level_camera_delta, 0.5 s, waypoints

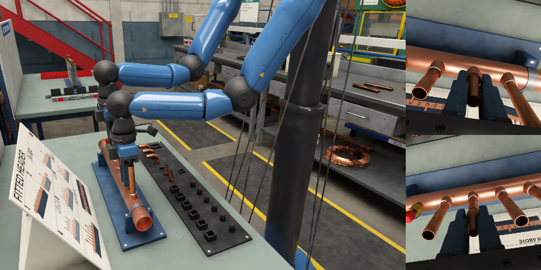R -284 394 879, 0 100 0, 47 0 -88, 18. L -208 448 732, 0 100 0, 47 0 -88, 20. Base. Camera 555, 1 38 92, 100 -2 0

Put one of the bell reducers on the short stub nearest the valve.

R500500500500500500482 L500502500500500500480 B500500500
